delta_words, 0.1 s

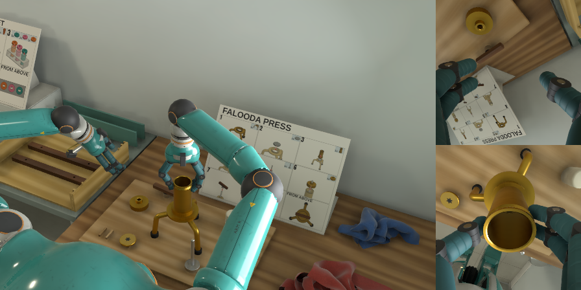R -58 955 1106, 0 100 0, 100 0 9, 41, tips 0 -29 145, 12 29 146, -12 29 146. L -262 957 1224, 41 81 41, -39 -25 89, 70, tips 0 44 145, 12 -43 147, -12 -43 147. Base. Camera 1160, 2 59 80, 100 -4 0

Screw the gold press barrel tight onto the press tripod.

R right 2 down 1 cw 5 close 15t500530488i500477493m500476492 L right 1 open 1t500500500i500500499m500500499 B500500500
